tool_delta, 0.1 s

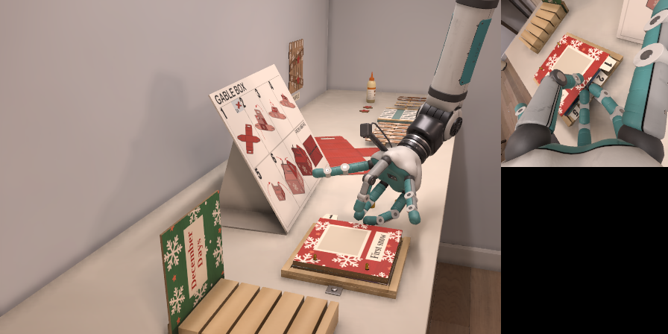R 200 390 875, -67 56 -49, 38 83 42, 18, tips 0 -16 147, 112 -37 130, 9 13 147, -11 15 147, -111 -36 131. Camera 1244, -1 32 95, 100 2 0

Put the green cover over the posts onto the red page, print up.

R507481493494495486499t500500500i502499498m500500500r501499500l498499497
